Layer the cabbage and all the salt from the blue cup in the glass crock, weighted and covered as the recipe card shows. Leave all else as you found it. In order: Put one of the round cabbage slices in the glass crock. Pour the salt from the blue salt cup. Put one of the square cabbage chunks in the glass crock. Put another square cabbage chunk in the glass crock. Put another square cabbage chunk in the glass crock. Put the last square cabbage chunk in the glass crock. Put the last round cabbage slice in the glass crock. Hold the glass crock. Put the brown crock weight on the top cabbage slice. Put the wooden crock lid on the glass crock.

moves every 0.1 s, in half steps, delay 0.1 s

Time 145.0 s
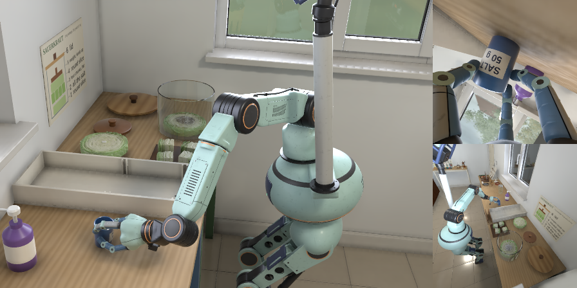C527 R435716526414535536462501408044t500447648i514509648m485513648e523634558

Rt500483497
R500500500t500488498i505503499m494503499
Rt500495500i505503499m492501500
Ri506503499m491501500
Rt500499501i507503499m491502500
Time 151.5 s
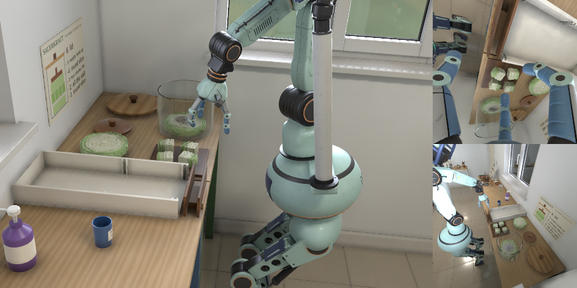C527 R501664607479598506406478528093t500419646i536521646m465521647e582564642

B500468500
B500466500
B500465500
B500466500
B500467501
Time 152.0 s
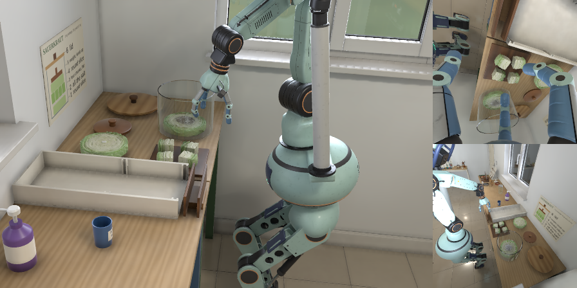C527 R503664627479598506406478528093t500419646i536521646m465521647e584564663

B500469501
B500472500
B500476500
B500481500
B500486500
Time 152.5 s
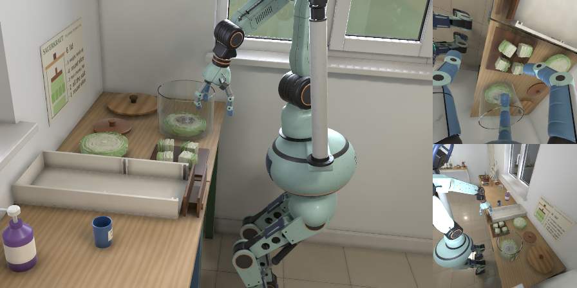C527 R504664640479598506406478527093t500419646i536521646m465521647e585564676

B500492500
B502496500
B506494500
R498500500 B513486500
B520477500
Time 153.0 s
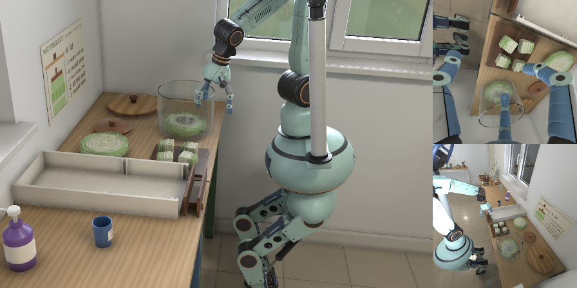C527 R503664645479597506406478527093t500419646i536521646m465521647e583564683

B524472500
B525472500
B522475500
B516482500
B508491500
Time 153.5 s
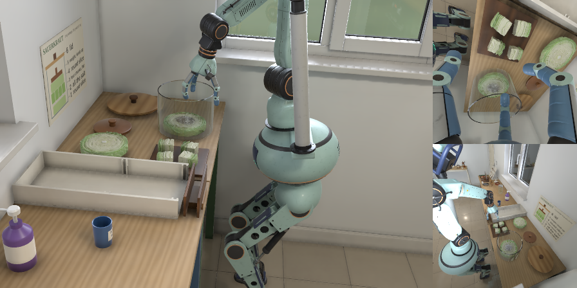C527 R491664661479598506406478527093t500419646i536521646m465521647e572564698

hold
hold
hold
hold
hold
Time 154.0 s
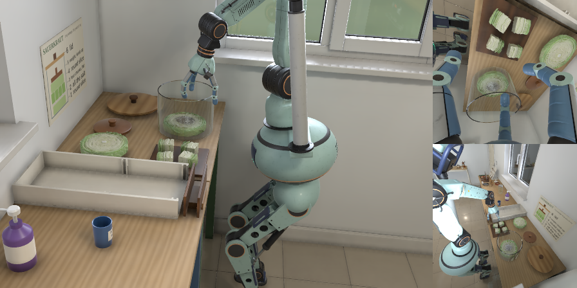C527 R491664661479598506406478527093t500419646i536521646m465521647e572564698

hold
R500504500t500502500i504502500m496502500
R500522500t500524500
R498544500m496502500
R496566499t500521499i502501500
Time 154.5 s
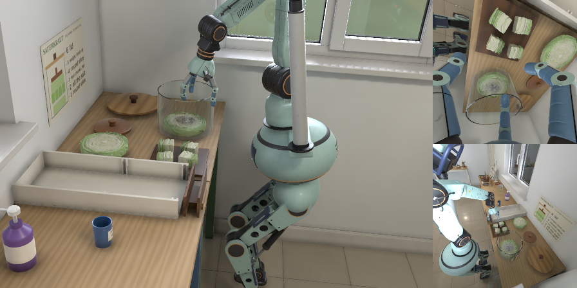C527 R491669661479598506406478527085t500438647i539522646m461522647e569564697

R498586500t500514499
R498600500t500502500i499500500m501499500
R498604500t500504500i493496499m507496499
R500598500t500505500i501500500m499500500
R500584500t500505500m498501500
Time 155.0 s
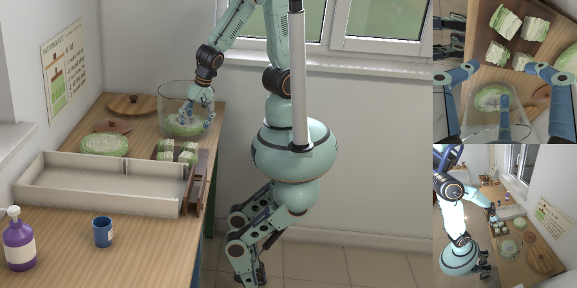C527 R491695661479598506406478528073t500449646i536521646m464521646e551566687

R500564500t500501500i503502500m497502500
R500546500t500502500i502501500m498501500
R500522500500500500500
hold
R500500500
